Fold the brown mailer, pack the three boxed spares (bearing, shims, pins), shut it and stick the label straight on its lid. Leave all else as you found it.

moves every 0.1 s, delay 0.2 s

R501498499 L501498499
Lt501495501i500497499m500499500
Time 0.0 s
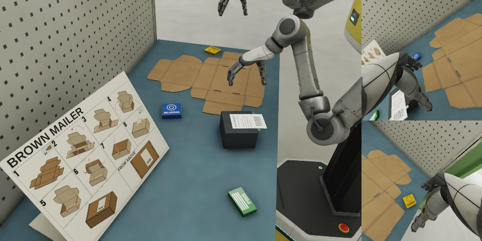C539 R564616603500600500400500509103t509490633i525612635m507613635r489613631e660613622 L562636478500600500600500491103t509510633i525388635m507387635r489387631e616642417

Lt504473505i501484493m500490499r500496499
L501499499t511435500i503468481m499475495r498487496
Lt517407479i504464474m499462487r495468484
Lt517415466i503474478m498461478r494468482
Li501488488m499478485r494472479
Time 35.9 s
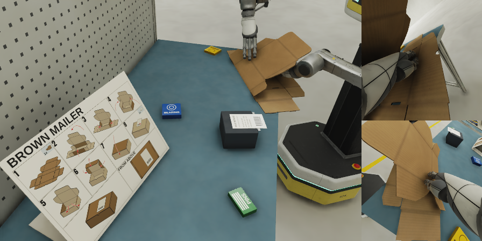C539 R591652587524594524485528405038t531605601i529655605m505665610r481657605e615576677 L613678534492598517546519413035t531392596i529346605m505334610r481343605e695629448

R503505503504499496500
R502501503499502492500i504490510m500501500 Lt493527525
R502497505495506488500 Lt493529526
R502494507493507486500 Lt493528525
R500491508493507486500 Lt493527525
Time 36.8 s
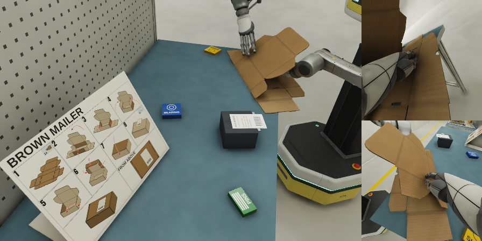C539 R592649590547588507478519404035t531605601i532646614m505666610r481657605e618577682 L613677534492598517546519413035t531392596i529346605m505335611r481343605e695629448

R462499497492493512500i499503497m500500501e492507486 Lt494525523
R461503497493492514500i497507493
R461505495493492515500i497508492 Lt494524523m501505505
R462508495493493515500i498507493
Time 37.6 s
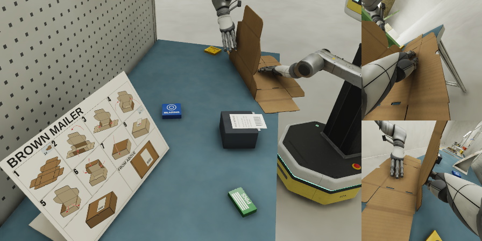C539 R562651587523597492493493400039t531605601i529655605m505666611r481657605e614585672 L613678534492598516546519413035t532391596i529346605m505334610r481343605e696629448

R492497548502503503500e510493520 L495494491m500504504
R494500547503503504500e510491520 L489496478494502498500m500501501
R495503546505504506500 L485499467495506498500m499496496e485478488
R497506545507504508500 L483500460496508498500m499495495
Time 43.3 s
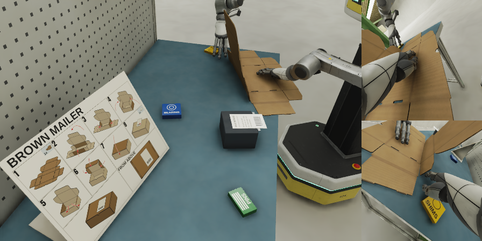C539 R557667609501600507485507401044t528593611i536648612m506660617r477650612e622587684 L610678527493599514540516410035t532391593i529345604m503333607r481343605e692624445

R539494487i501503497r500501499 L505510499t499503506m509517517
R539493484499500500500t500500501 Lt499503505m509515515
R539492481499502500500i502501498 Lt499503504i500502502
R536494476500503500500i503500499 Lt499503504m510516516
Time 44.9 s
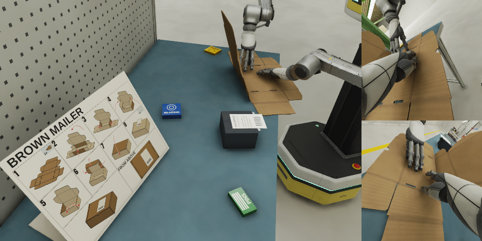C539 R586668578502600507478507403053t526588616i536652607m506664613r477654608e623598679 L610678527492599514541516410035t532390594i529345605m505333608r481344606e692624445

R511492531500497500500 Lt499503504i499501502
R507491543500496500500r498499501 Lt499504505m509520518
R499491547500494500500
R495492549500493499500r500499501 Li499500500
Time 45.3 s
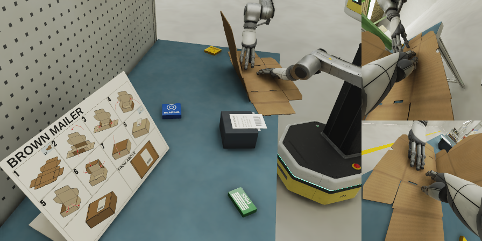C539 R587667584501600507480507402053t526588616i536652607m506664613r476655607e625595684 L610678527492599514541516410035t532390594i529345605m505333608r481344605e692624445

R496494550500491499500 Lt499503504m509521519
R500495551500491499500 Lr499501501
R501493549501491500500i499497503m500503496r501499501 L505510499493502496500t499502504
R499478528502493499500m500499501r501497503 Lt499503504
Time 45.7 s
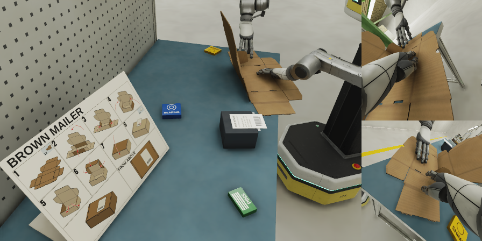C539 R586665603500600506490506401053t526588616i536652607m506664613r475654608e631583695 L610678527492599514541516410036t532391594i529345604m505333608r481344605e692624445

R495462502504495499500i499496504m500497502r501495505e492478497 L505509499t499502503m509522520
R493454483505497499500i500496504m500494506r501495505 L505501498
R493455477506498500500m500505494r500498502 L506490497i500501501
R495464469505498500500t500500499i499495505m500504496r500496504 L509480492494503497500t500501502r500499500
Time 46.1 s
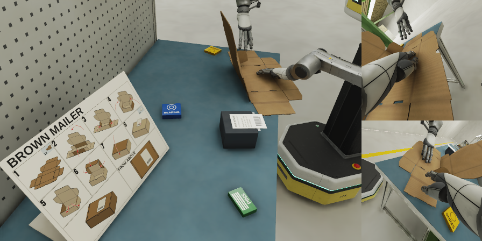C539 R585657615500600508500508400050t526588616i535649610m506661616r476651611e634573700 L610677527492599514541516410036t532391595i528345604m505333609r481344606e692624445

R497475460504498500500t500501499i499494506m500502498r500494505 L512476485497503498500t499502503i501500500m505517513
R498484452503498499500t500502498i499492506m500496503r501493506 L517479473500503500500t499502503m504510507
R498487449503498500500t501504496i499492505m500495504r501492505 L521485463503502501500m496493495r501500500
R498488448503499500500i499493504m500494505r501492506 L528492460506502502500t500501502m492484487
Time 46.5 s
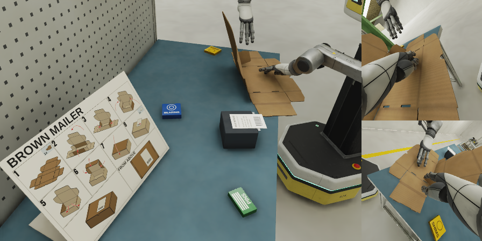C539 R583643604499599515503515401047t527589615i535643616m506661616r477646616e626569693 L612671525495599512539513409028t531394598i529346605m513352626r480343605e692619442

R498490448503499501500t501503496i499490506m500490508r501490506e470507455 L532497465508501502500m491483485
R498506455502499501500t501503496i499490506m500491507r501490506e476512459 L539504477508499503500m494489489
R498525465t501503496i499492504m500493505r501493503 L545509490509496503500m497494494r500499499
R498536472t499495506i501507496m500496502r500505497 L549513501510494504500
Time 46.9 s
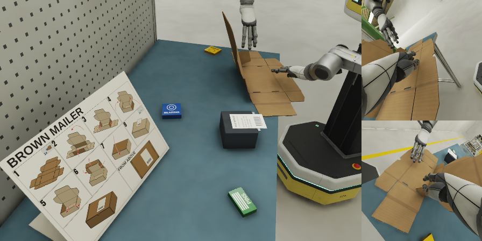C539 R582638583499598520505520402033t528593611i534633623m506653623r478635624e614572677 L622667511492598519536521409036t530395601i529345605m507340616r481343606e706611431

R499538476t499495506 L550515505510494504500m500499499r500501500
R499533483t498494506 L551516506509494504500
R500529492 L550515506509494504500
R500525498 L534510505506496503500
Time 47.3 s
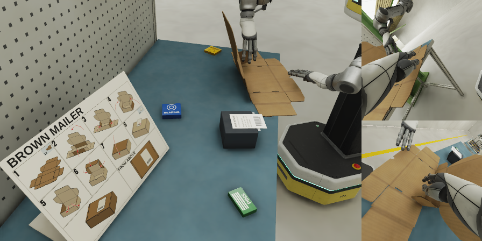C539 R581650569499598521505521402032t527591614i534633623m506645628r478635624e609581664 L640671510484594531541535416039t530395601i529345605m504334610r481343605e729610428

R501523501
R501523502
R500522501 L500499501
R501517502
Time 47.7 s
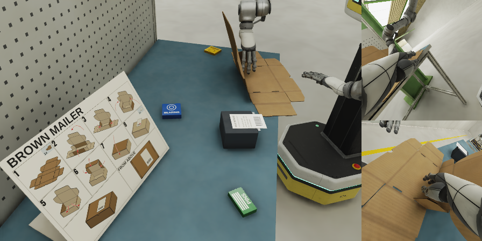C539 R581662567499598521505521402035t526588616i534636621m506645628r478636623e609588660 L654676512478590538544544422039t530395601i529345605m505334610r481344605e743609428

R502514502503500499500
Rm499495504
Rm498494505r499500500
Rm498493506
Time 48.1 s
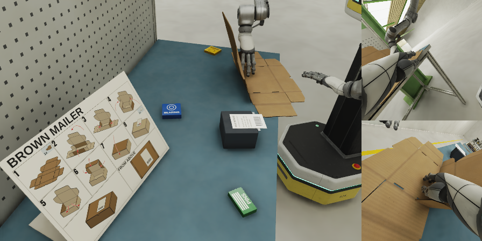C539 R580665567498599515505515401038t526588616i534636621m507649625r479637622e611592662 L654676512478590538544544421039t530395601i529345605m505334610r481344605e742609428

Rm498491507
Rm498490507 L500505501502500501500
Rm498489507 L501518503504501502500
Rr499500500 L502529504505501502500
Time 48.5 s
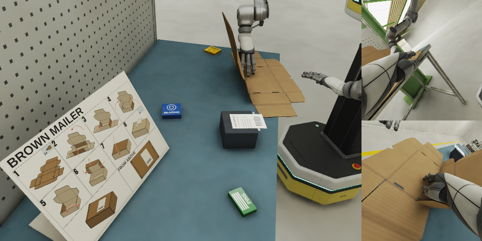C539 R580666566498599514505514401038t526588616i534636621m507650625r479637623e611592662 L654676512478590538544544421039t530395601i529345605m505334610r481344605e742609428

Rm498488508 L501533504505501502500
Rm497488508 L497531503504501502500
Rm497487508 L490525502503500502500
Rm498486508r499500499 L481517501502500501500
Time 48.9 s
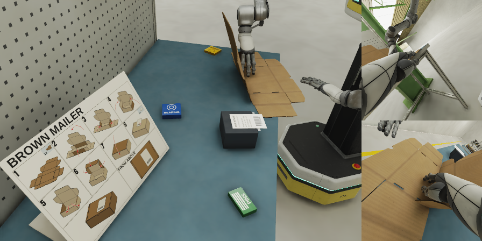C539 R580665566498599513506514401037t526588616i534636621m507649626r478636623e611592662 L654686513476587544541550424039t530395601i529345605m505334610r481344605e743616433

Rm498485508 L473508499
Rr500501500 L474496498499500499500
Rm498485509 L486479498497500498500
Rm498484509 L496468497494500497500
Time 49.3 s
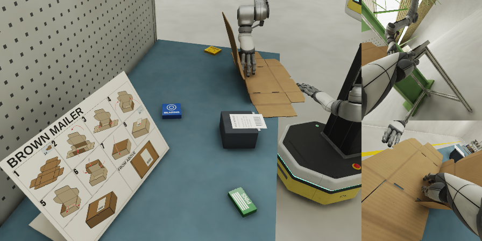C539 R580665566498599513506514401037t526588616i534636621m506648626r478636622e611592662 L647694514474585547540553425039t530395601i529345605m505334610r481344605e739626439

L497462496492500496500
Rm498483510r500499500 L493462496491500496500r499498499
Rm498483510 L488463496490500495500
Rm498482510 L484465496488500494500r498498498
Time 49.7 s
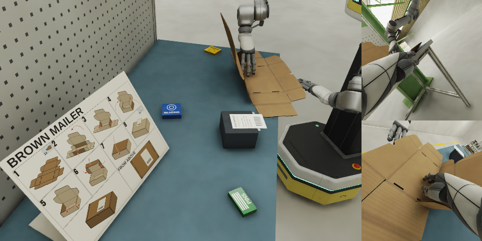C539 R580665566498599513506513401037t526588616i534636621m506648626r478637623e611592662 L644684512479589541542546422039t530395601i529345605m505334610r482345607e733617432

L481466496486500493500r498502501
Rm498481510 L479469496485500493500r497497495
Rm499481511 L477472495484499493500r495494492
Rm500480511 L476476495483499493500r494491488
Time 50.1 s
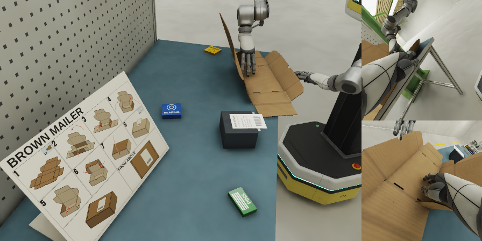C539 R580665566498599513505513401037t526588616i534636621m505647626r478636623e611592662 L639671509487596525545529415039t530395601i529345605m505334610r484348611e725609427

L475480497482499495500r493491487
Rm502479511 L475484497481499497500r493490487
L475487497481499498500r492491487
Rm503478512 L476490497482499498500r492493488
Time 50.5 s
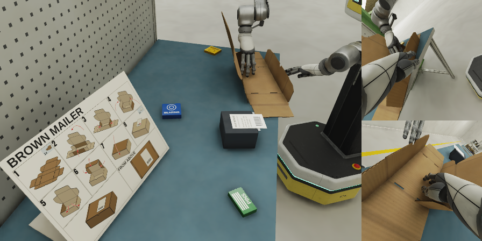C539 R580665565498599513505513401037t526588616i534636621m503647627r478636623e611592662 L631662506496600502547503412039t530395601i529345605m505334610r484349612e710606427

Rm503477512 L477493498482500497500r491495490
L478497499482500496500r493499495
Rm503476512 L479500500483500495500r493498494
Rm504476512 L484501500486500496500r494499497
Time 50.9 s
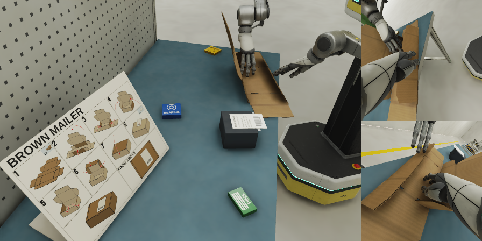C539 R580665565498599513505514401037t526588616i534636621m504647627r478636623e611592662 L622658504499597477546479414039t530395601i529345605m505334610r481341601e693605432

Rm505476511 L490504500r492500499
Rm506477511 Lr492500501
Rm507477511 L496506500496497496500m496501501r491501502
Lm495502502r490501502
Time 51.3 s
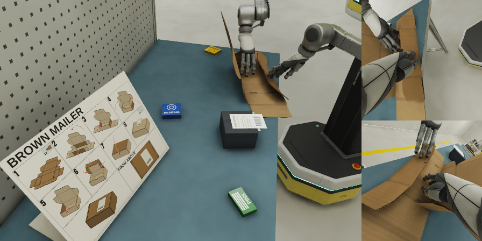C539 R580665565497599514504514401036t526588616i534636621m501645628r478636623e611592662 L616657503500593462543466417040t530395601i529345605m508333609r483340598e683603436

Rm508478510 Lr490501502
R503511507509498498500m508478510 L498506503495495496500m494502502r489502503
R502511509509496498500m509477510 L501506507495494496500
R502511512508495498500 L504506511495493495500m494501501r489502502
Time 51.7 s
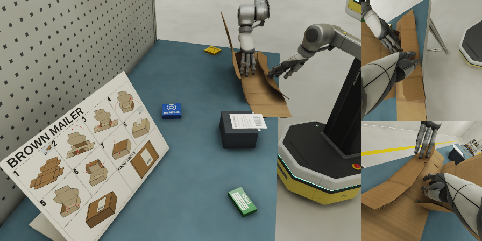C539 R580665565497599513504513401036t526588616i534636621m502645628r478636623e611592662 L616657503500593463543467416039t530395601i529345605m507334609r483341600e683603436

R502511513508494498500m510476512 L505506513495492495500m495500500r490502502
R503510514508494498500m511476512 L505505515495492495500
R504510514508493498500m511474512 L506505515495493495500r495502502
R504509514508493498500m512472513 L507505515495494495500m501499499r495502502
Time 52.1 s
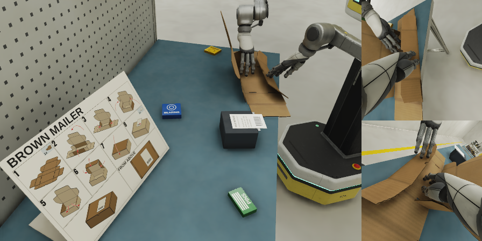C539 R579665567496599513507514401037t526588616i534636621m502647626r478636623e611592663 L618657506501593463547467418039t530395601i529345605m503336611r477343603e683605437

R503509513508493498500m512472513 L508505514495495495500m503499499r501501502
R503510513508493498500m512471513 L508504514496495495500m504499499r504500502
R503510513508494498500 L508505515497495495500r508499500
R504510513508494499500m510470513 L508505515497496495500r509498500
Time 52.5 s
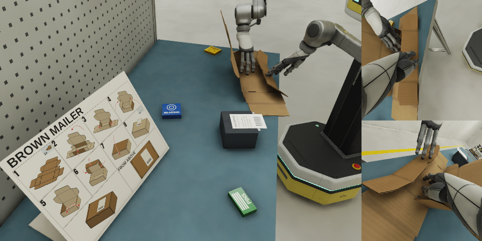C539 R579665570496599513513514402037t526588616i534636621m505648626r478636623e611590664 L620657511504593462554466423039t530395601i529345605m502335611r469346606e681609440

R504510513508493499500m509470513 L508504515497497495500r508501502
R504510512 L507503512497497495500r507500501
Rm509470513 Lr504502502
R504510507509497499500m509469513 L502503502498500496500r504501502
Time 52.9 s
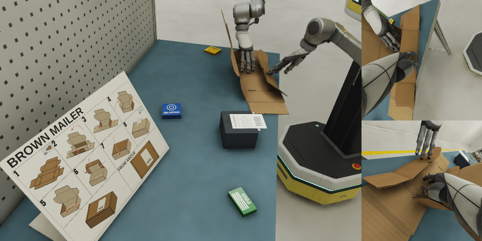C539 R578665573495599513519513403036t526588616i534636621m506647627r478636623e612589666 L623658517508592462558465427039t530395601i529345605m505334610r475343604e679612443

Rm509469514 Lr502500500
R504510507
Rm508468514
Lm500501501r499498498
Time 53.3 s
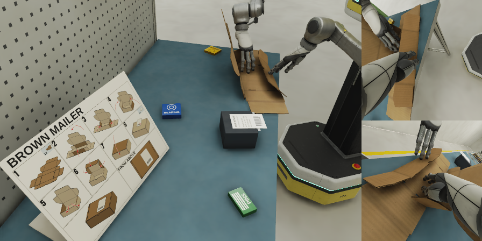C539 R578665573495599513520514403036t526588616i534636621m506646627r478636623e612589666 L624658518509592462559465427039t530395601i529345605m505334609r481343605e678613444

Lr499501500
hold
Rm508467513 Lm500501502r500500499
Lr500495494
